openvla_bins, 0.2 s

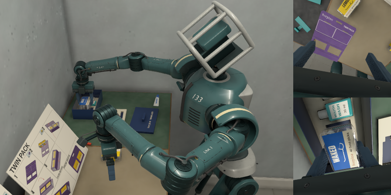R -338 23 1807, 3 84 54, 100 1 -6, 60. L -127 233 1134, 2 84 54, -19 -52 83, 110. Base. Camera 1061, -2 -84 -54

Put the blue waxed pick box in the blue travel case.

128 141 137 128 128 129 116 128 128 128 128 128 128 255 128 128 128
